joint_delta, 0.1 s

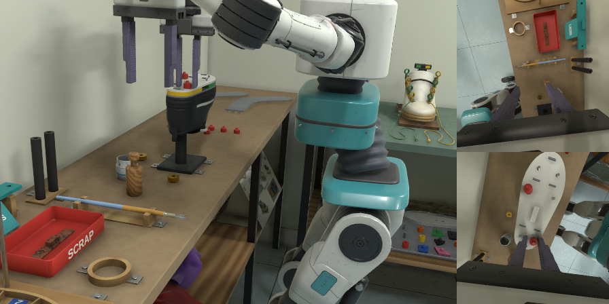R joints 135 -11 -123 75 -33 72 143, 414 89 235, 0 0 -100, -99 -17 0, 29. L joints 121 68 -93 104 108 -111 -52, 393 362 291, 0 0 -100, 100 -1 0, 70. Torso joints 345. Base. Camera -19 1282 485, 24 -91 -32, -96 -27 4

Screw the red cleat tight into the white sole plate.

R482512525502467512389506 L500499500500500500500500 B500500500
